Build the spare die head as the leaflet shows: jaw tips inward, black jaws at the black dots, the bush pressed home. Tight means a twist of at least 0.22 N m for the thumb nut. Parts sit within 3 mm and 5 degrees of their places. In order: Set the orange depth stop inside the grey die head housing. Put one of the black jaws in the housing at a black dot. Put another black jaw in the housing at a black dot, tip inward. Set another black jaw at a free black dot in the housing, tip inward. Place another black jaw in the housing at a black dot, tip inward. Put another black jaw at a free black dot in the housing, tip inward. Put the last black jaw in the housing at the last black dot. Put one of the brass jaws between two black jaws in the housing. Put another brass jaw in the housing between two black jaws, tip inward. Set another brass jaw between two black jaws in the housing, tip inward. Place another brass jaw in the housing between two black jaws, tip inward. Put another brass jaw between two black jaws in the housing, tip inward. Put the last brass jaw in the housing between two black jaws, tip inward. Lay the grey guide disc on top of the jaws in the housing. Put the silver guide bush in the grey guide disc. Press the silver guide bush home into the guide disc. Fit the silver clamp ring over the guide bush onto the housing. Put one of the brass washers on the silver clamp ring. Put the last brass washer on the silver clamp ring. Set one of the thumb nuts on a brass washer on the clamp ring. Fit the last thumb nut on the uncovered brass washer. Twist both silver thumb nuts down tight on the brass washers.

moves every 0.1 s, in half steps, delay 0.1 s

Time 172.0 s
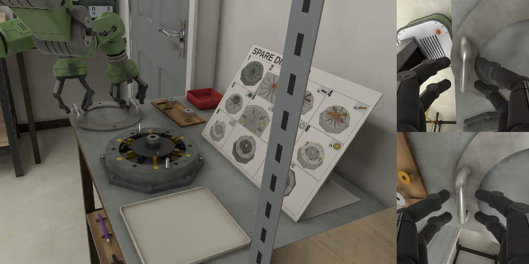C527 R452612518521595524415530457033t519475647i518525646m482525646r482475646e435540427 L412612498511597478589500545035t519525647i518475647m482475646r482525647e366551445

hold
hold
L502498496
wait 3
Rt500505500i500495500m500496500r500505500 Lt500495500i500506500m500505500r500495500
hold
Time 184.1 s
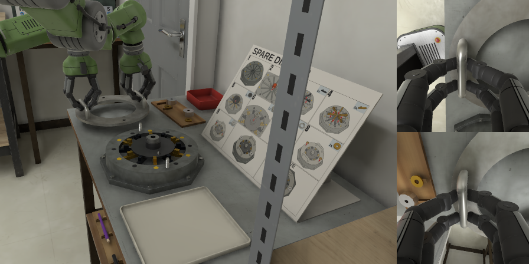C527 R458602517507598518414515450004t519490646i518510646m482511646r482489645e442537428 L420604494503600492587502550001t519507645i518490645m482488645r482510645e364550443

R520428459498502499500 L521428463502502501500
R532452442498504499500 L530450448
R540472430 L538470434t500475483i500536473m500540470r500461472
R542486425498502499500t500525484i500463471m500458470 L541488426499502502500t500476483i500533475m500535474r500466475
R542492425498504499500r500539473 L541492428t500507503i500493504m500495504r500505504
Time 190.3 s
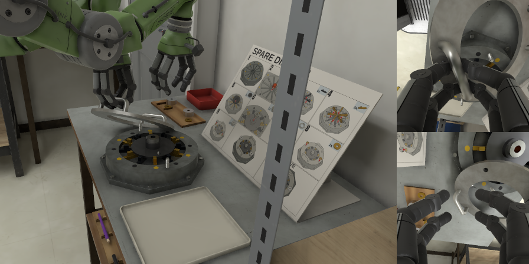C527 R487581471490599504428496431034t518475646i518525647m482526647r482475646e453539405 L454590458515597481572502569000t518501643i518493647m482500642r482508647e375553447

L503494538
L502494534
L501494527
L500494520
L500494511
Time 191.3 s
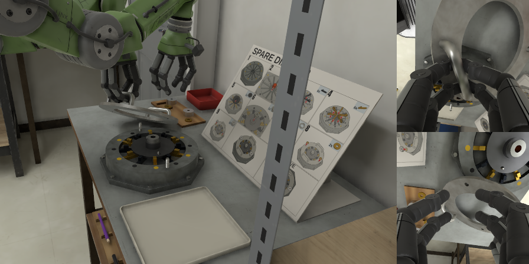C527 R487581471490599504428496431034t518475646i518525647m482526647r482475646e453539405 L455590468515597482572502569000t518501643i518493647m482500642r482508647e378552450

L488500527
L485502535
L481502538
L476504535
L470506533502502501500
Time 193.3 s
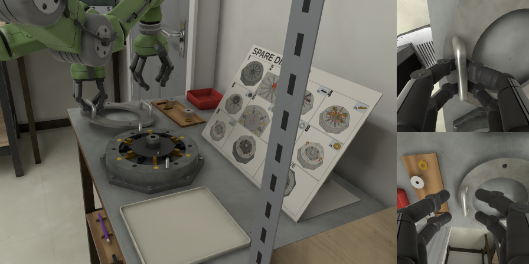C527 R469590500503599514412510454034t518475646i518525647m482526647r482475646e446542418 L425610490503600494590500543000t518502643i518493647m482498643r482507647e364554443

R471540520504512495500 L484518497
R475540517504510495500 L493512497
R481536513503508497500 L496506498
R483530510503506499500 L498502499
R489514504 L499500497
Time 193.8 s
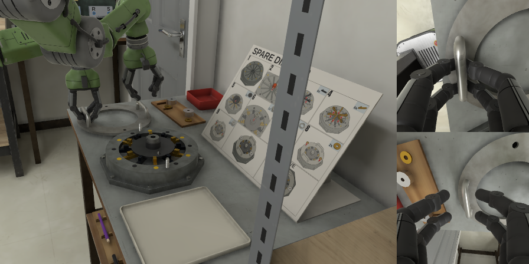C527 R463601505509598516408514463034t518475646i518525647m482526647r482475646e442543420 L422616490502600495591500541000t518502643i518493647m482499643r482507647e363555442

R496502498501500498500
hold
hold
hold
hold
hold
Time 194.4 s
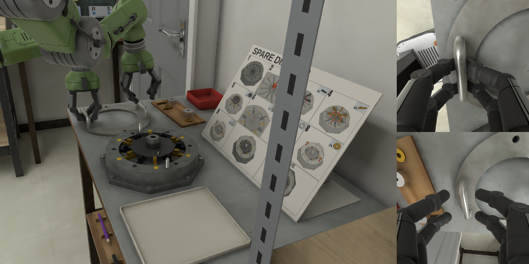C527 R462602506510598516408515464034t518475646i518525647m482526647r482475646e442543419 L422617490502600495591500541000t518502643i518493647m482499643r482507647e362555442

R502498496
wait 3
R497502501500498500500 L499498497t500490495i500523486m500517491r500477486
R495508507502496501500 L499500497499498497500t500505503i500499500m500495503r500501500
R493510512502492501500 L498500499498496499500t500512503i500493500m500489504r500506500
R492512514500490500500 L498500499500494500500t500516502i500489499m500484502r500511499
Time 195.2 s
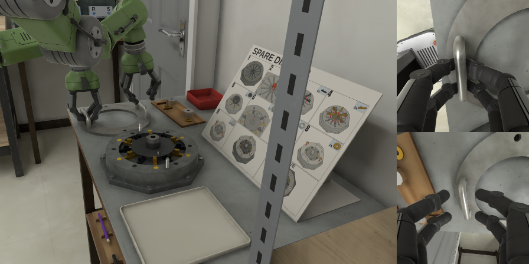C527 R461603507509598517409515461034t518475646i518525647m482526647r482475646e442543421 L422617490503600494590500543000t518507645i518491647m482494645r482509647e362555442

R494512515500490500500 L499502497t500519501i500484499m500482501r500515499
R494512513502488501500 L497502497500496500500t500512501i500487500m500486501r500513500
R493514510502488501500 Lt500506500
R496514509502492501500 L500500496500496500500i500494501
R498516505500494500500 L499496497498496499500
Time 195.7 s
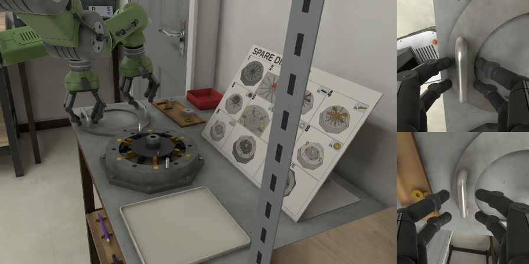C527 R460608511507598518413515452034t518475646i518525647m482526647r482475646e442541424 L422617490503600495589499546032t518525646i518477646m482476647r482524647e362555442

R499516506 L496492500496496498500i500496501
R499518502 L497490503495496498500
R502518501 L497490501495498498500i500501500
R502514501 L497490501495498496500
R500510500 L497490501495498496500
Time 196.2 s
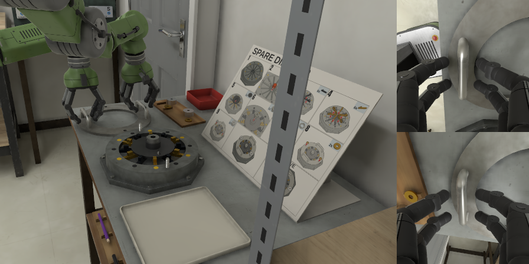C527 R460613513507598518414515451034t518475646i518525647m482526647r482475646e443540426 L421615491507599490587499549035t518525646i518474647m482475647r482525647e363555442

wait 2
L499498497
hold
Rt500502500i500497500m500496499r500502500 Lt500498501i500503500m500504500r500497500
R501500498t500505500i500495500m500494499r500504500 Lt500496501i500506500m500506500r500495500
Ri500495500 Lt500495500m500506500r500495500
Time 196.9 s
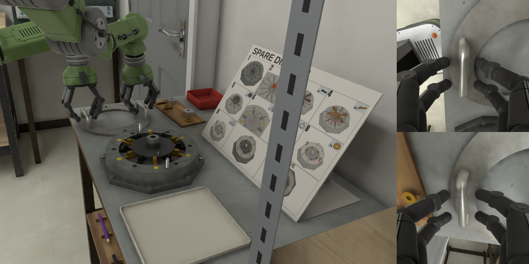C527 R460613513507598518414515451031t518476646i518524647m482524647r482476646e443540427 L421614491507599489587499549032t518524647i518476647m482477647r482524647e363555442

Rt500505500i500495500m500496500r500504500 Lt500494500i500506500m500506500r500495500
Rt500505500i500495500m500496500r500504500 Lt500494500i500506500m500506500r500495500
Rt500505500i500495500m500496500r500504500 Lt500494500i500506500m500506500r500495500
Rt500505500i500495500m500496500r500504500 Lt500494500i500506500m500506500r500494500
Rt500505500i500495500m500496500r500504500 Lt500494500i500506500m500506500r500494500
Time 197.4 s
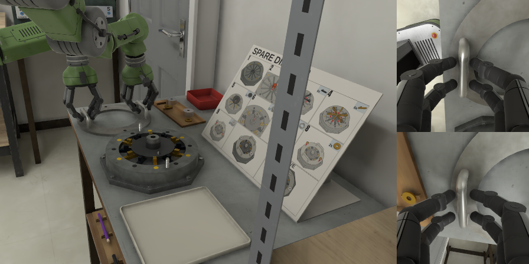C527 R460614513507598518414515451016t518484646i518516647m482517646r482482646e443540427 L421614491507599489587499549014t518515647i518485647m482486647r482516647e363555442

Rt500505500i500495500m500496500r500504500 Lt500494500i500506500m500506500r500494500
Rt500505500i500495500m500496500r500504500 Lt500494500i500506500m500502500r500499500
Rt500499500i500495500m500496500r500504500 Lt500499499i500506499m500501499
Ri500494500m500496501r500504501 Lt500493497i500509496m500512495r500489496
Rt500502499i500498499m500499500r500501500 Lt500481489i500524485m500530483r500471484
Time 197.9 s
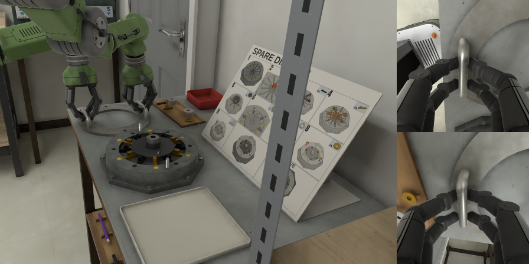C527 R460614513507598518414515451006t518488647i518510647m482512647r482487647e443540427 L421614491507599489587499549000t518509647i518493647m482489648r482513647e363555442

Rt500515494i500482491m500483492r500517492 Lt500471481i500536473m500542470r500458471
Rt500526486i500467478m500467479r500533479 L501496498t500469479i500538470m500544466r500456467
Rt500531480i500459467m500458468r500542469 Lm500536471r500465473
R499492497i500464471m500461471r500537473 Lm500538470
R499492497i500463471m500467475 L501490498500498500500m500538469r500464472
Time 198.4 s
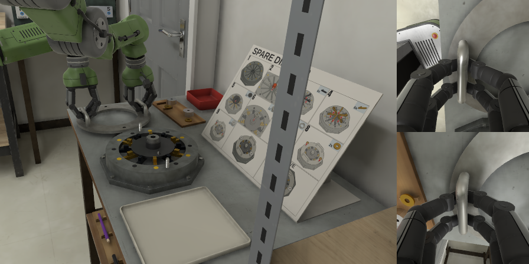C527 R460615513507598517414514451000t518494644i518503644m482503643r482496643e443540427 L421615491507599489587500549000t518505645i518497644m482496645r482504644e363555442

Ri500463471 Li500537471
R501492498t500500502i500501503m500507504r500493504
Lm500539468
Rt500502501
Rt500508496i500487493m500487494r500512495
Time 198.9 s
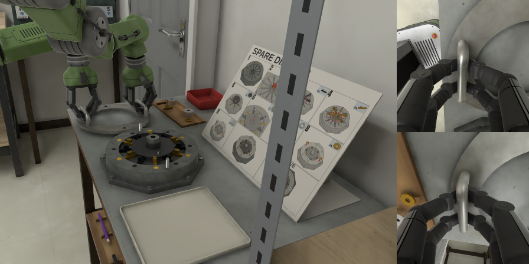C527 R460614513507598518414515451000t518492647i518507648m482510647r482490646e443540427 L421615491506599490587500550000t518505645i518497644m482496646r482504644e363555442

Rt500520488i500470480m500467481r500530483
Rt500529480i500458466m500456467r500541470
Rt500528480i500460467r500539470
Rt500529480i500459467m500463470r500536472
hold
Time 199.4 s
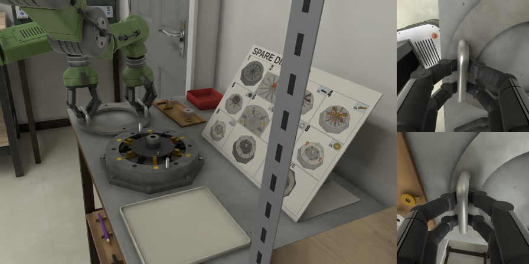C527 R460615513507598517414515451000t518495646i518504645m482503644r482496644e443540427 L421615491506599489587500550000t518505645i518497644m482495646r482504644e363555442

R499486497 L499484497
R500478496 L499474497
R500462496r500537471 L499460497
R500450496m500461469 L500450496
R502436495 L503440493
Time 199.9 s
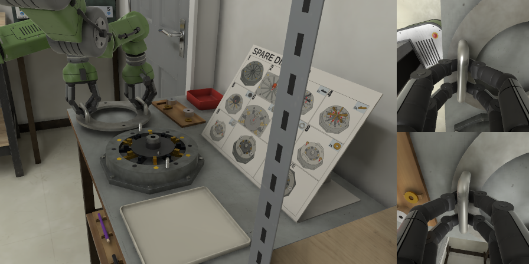C527 R460610513507598518414515451000t518495646i518504646m482504645r482495644e443540426 L421609491507599490587499550000t518505645i518497644m482495646r482504644e363553442

R505428485 L506434485
R514428473 L513434475500502500500
R520440461 L521442463
R526460450 L528454451
R532476442 L534476443
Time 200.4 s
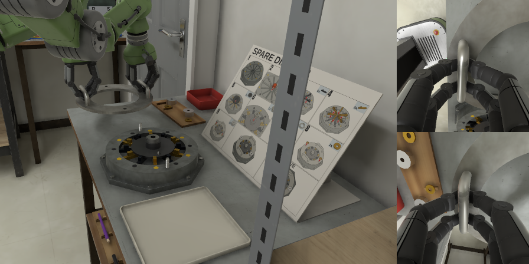C527 R464594507507598518414515451000t518495645i518503645m482504646r482495644e444542419 L424595486506599490587499549000t518505645i518497644m482495646r482504644e363550443

R535490437499502502500 L534492438497502501500
R535494437 L534496438
R534494438500502500500 L536494439
R534494438 L535494441
R534494438 L533494440498502499500t500474483i500534475m500537472r500467475
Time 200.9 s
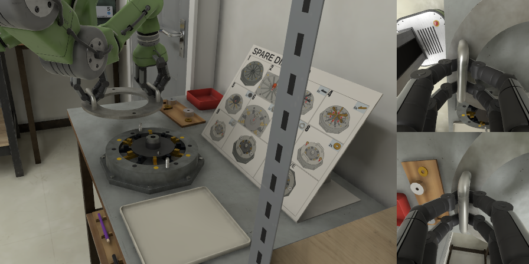C527 R475593490507598518413515452000t518495645i518503645m482504646r482495645e445547407 L435593468505599490588500548000t518505645i518497644m482495646r482504644e364551444

R535494437502502501500 L533494440t500480487i500526482m500529479r500474482
R535494437 L535494441t500487492i500517489m500520487r500483489
R534494438 L536494439t500494496i500508495m500511493r500492495
R534494438 L533494440498502499500t500501499i500498500m500501498r500503500
R534494438500502500500 L533494440t500502500i500497501m500500499r500503500
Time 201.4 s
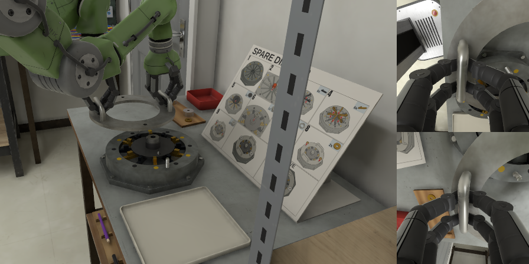C527 R484593475507598518413515453000t518495645i518503645m482504646r482495645e445550396 L444593454505599490588501547000t518507645i518495644m482494646r482506644e369552445

R534494438 L533494440
R533496440 L533494440t500495497i500506497m500511494r500492496
R533496440500502500500 L532494442498502499500t500482490i500525485m500531481r500473484
R530496441 L531496444t500472482i500538471m500544467r500459470
R527498449 L528498451t500473483i500537472m500544467r500459470
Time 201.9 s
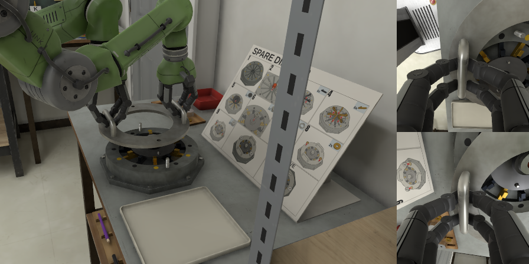C527 R495594457506598519412514455000t518495645i518503645m482505646r482495644e444552387 L455594437504599489589501546000t518505643i518497643m482495644r482504642e378553444

R521502457 L520502459t500474483m500538470r500465474
R512504473 L512504473m500538471
R504512486m500460468 L506506487t500501500i500503499m500505498r500498500
R500502496 L500502496t500489493i500519489m500522487r500482490
R496494498 Lt500477485i500533476m500536473r500467476
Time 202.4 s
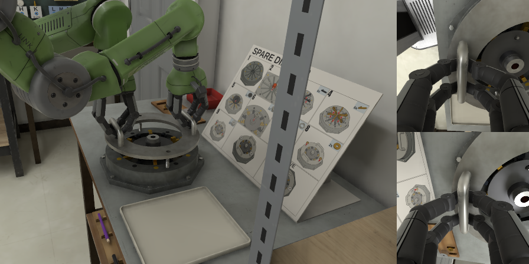C527 R499597451506598518412514455000t518495645i518503645m482504646r482495645e444553384 L459596430504599489589501546000t518507644i518496644m482494645r482506644e381553443

Lt500474483i500535473m500539469r500464473
Li500535473m500538470
hold
hold
R496494500 Lt500480488i500528480m500532477r500472480
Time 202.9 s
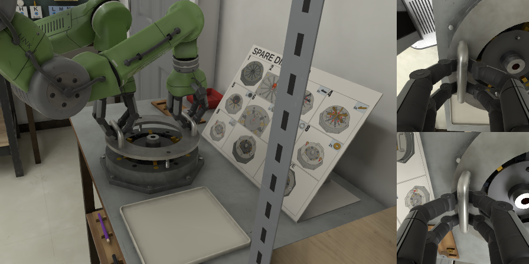C527 R499597451507598518412514455000t518495645i518503646m482505646r482495644e444553384 L459596430505599489589501546000t518506644i518497643m482495645r482504643e381553443

R493494501 Lt500487493i500520488m500523485r500480488
Lt500494496i500511494m500514491r500489493
Lt500501499i500501499m500505496r500499498
Lt500504501i500495502m500499500r500505501
Lt500504501
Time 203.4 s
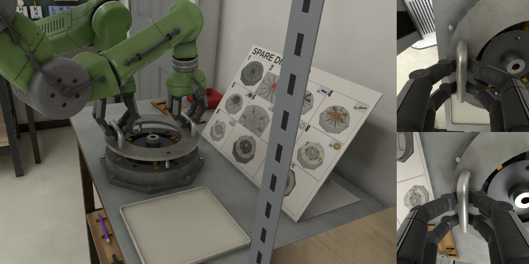C527 R498597451507598518412514455000t518495645i518503646m482505646r482496644e443553384 L459596430505599489589501546000t518509644i518495644m482492646r482507644e381553443

Lt500502501m500501499r500502501
Lt500492496i500513493m500518490r500486493
Lt500479489i500532480m500536478r500468481
R496494498499500502500 Lt500470481i500544466m500544467r500459470
L499492502499500502500i500544467m500544468
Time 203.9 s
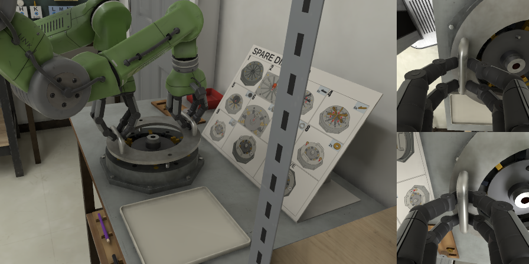C527 R499597451507598518412514455000t518495645i518503646m482504646r482495644e444553384 L459596430505599489589501546006t518511645i518488646m482489646r482510645e381553443

R496494498498502504500 L499488502498502504500t500471482r500460472
R496494498498502504500 L499488502498502504500i500544467
R496496498498502504500i500459466 L497490503498502504500t500471482
R496496498498502504500 L494490504498502504500
R494496499497502503500 L494490504t500470482i500545466m500544468r500460472
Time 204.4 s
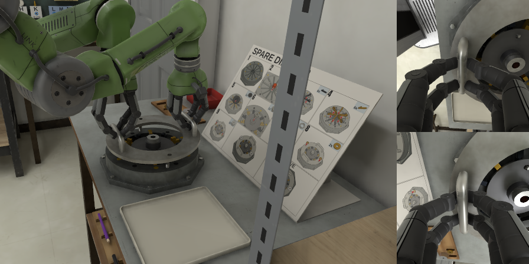C527 R499597451504599516411510456000t518495645i518504646m482504646r482495644e445552386 L459595430501599486590505544005t519510644i518488646m482489646r482510645e383552443

hold
L497494501500500500500
hold
Li500545466r500462473
R496494500 L497496501i500546465m500544469r500462474
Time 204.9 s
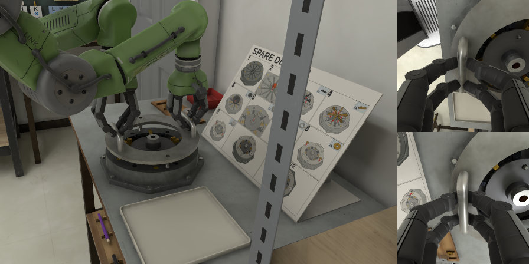C527 R498597451503599514410509456000t518495645i518502645m482504646r482495644e445552386 L458594431501599485590506544006t519510645i518488647m482490646r482508644e383552443

R496498498 L496500500
R495502498 L496502500500500500500
R494504499498500499500 L497504501t500469480m500540471r500461472
R496506500 L497504501500500500500
R496506500497500501500 L497504501
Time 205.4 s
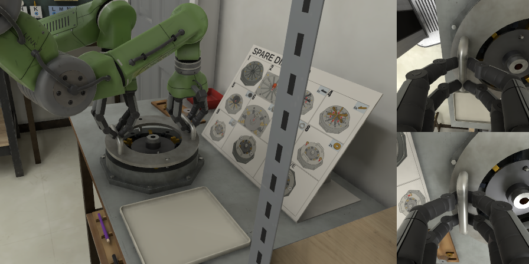C527 R498600451502599514410508456000t518495645i518502645m482504646r482495644e445552386 L458596430501599484590506543006t519510645i518488647m482491646r482508645e382553443

R496504500 L497504501499500502500
R496502500498500499500 L497504501
R496504500496500498500 L497504503500500500500
R496504500 L497504503
R496504500 L497504503500500500500m500540472
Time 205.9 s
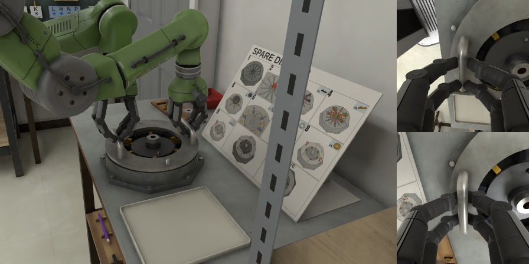C527 R498602451502599512410507456000t518495645i518502645m482504646r482495644e446553387 L458599431501598482590507543006t519510645i518488647m482491646r482508645e382553444

R496504500498500499500 L499504502
R496506500 L497508501
R496506498498500499500 L498508499502500501500
Lt499469479i500547463m500540473
hold
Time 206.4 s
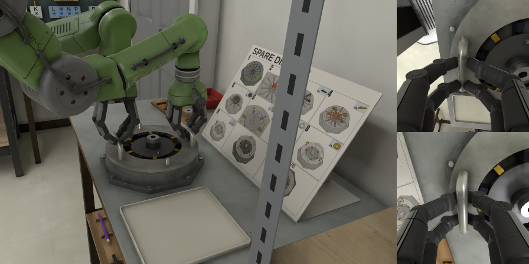C527 R498605451502599510411507456000t518495645i518502645m482504646r482495644e446553387 L458600431502598479590507543006t519510645i518488647m482491646r482508645e381554444

hold
R496504498t500519489i500475482m500473482r500526484 Lt500478488i500534479m500528485r500473484
Rt500503499i500497498m500495498r500505499 Lt500495498i500509497m500507498r500493498
Rt500494501i500508501m500506501r500493502 Lt500501500i500499500m500499500r500501500
R499500497t500488501i500512501m500511501r500488502 Lt500501500i500499500m500499500r500502500
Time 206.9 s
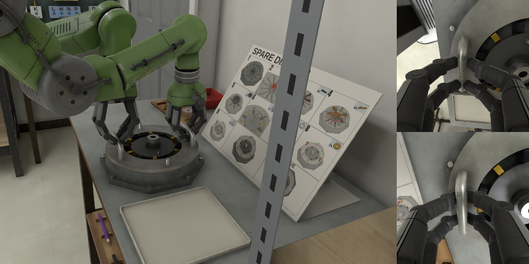C527 R498605451502599510411507456000t518491646i518507646m482508646r482492646e446553387 L458600431502598480590507543010t519512646i518486648m482489646r482509645e382554444

Rt500487500i500514500m500513500r500486500 L496504498503500503500t500502500i500499499m500499500r500502500
Ri500512500m500511500r500490500 Lt500502500i500499499m500499500r500502500
Ri500511501m500506500 Lt500507500i500493499m500492500r500508501
Ri500508501 Lt500512500i500488499m500485500r500516501
Ri500507501 Lt500509500i500491499m500486500r500513501
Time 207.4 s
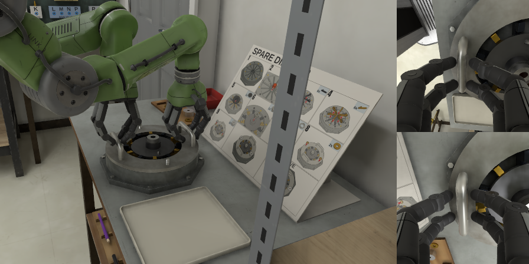C527 R498605451502599510411507456024t518480646i518519646m482520647r482480646e446553387 L458600431500598481590508544024t519520646i518479647m482481646r482518646e382554444

Lm500493500
Ri500505502 Lt500502500i500499500r500502500
L498500499m500501500
hold
R498500499
R498498499 L497496501
Ri500504502
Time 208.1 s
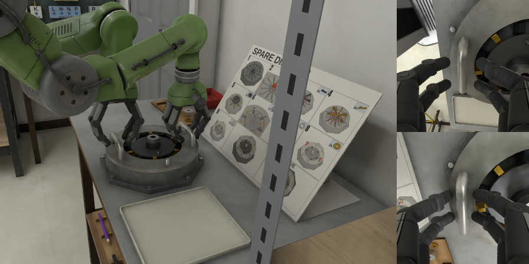C527 R498605451502599510411506456026t518480646i518522646m482520647r482480646e446553387 L458600431500598481590508544035t519525646i518475647m482475646r482525646e382554444

R498496499 L498494499
R496492498 L498492499
R498488499i500502501 L498488499
R498482499i500498499 L498484499
R498478499i500497499 L498482499
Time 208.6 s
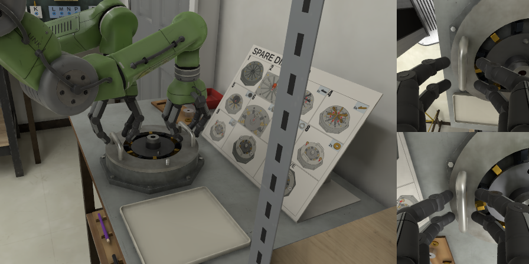C527 R498603451502599510411507456028t518480646i518524648m482520647r482480646e446552387 L458598431500598481590508544035t519525646i518475647m482475646r482525646e382553444

R497472501i500497499 L498482499
R497468501 L498482499
R498466499 L498484499
R498470499i500499500 L498486499
R498482499
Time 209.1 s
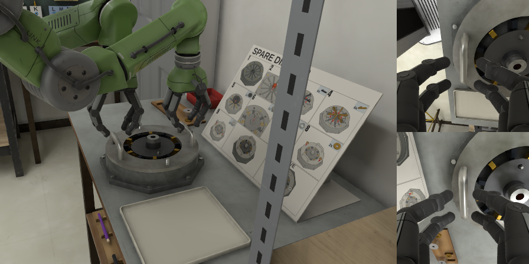C527 R498595451502599510411507456026t518480646i518521647m482520647r482480646e447550388 L458594431500598481590508543035t519525646i518475647m482475646r482525646e383552444

hold
hold
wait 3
L496500500
hold
hold
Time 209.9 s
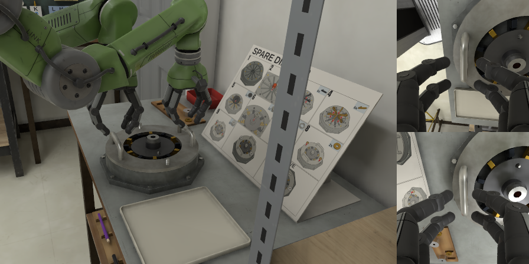C527 R498594451502599510411507456025t518480646i518521647m482520647r482480646e447550388 L458594431500598481590508544035t519525646i518475647m482475646r482525646e383552444

L497498501
Lt500504502i500496502m500496502r500504502
Lt500517505i500483504m500483504r500517504
Lt500531504i500466503m500466503r500534503
Lt500537500i500460499m500459499r500541499
Lt500531496i500469496m500468496r500532496
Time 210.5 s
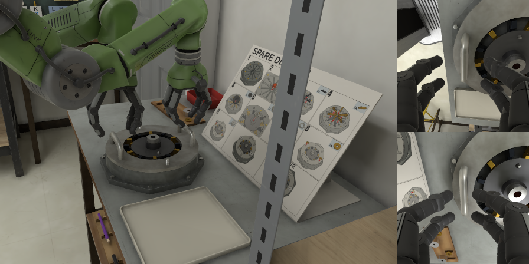C527 R498594451502599510411507456025t518480646i518521647m482520647r482480646e447550388 L458594431500598481590508544084t519550651i518450651m482450651r482550651e383552444

Lt500519496m500483496
Lt500508497
hold
Rt500498500i500501500m500502500r500498500 Lt500498500i500500499m500500499r500500499
R504498491500504500500t500495500i500504500m500505500r500495500 L497500507t500492500i500506500m500506500r500494500
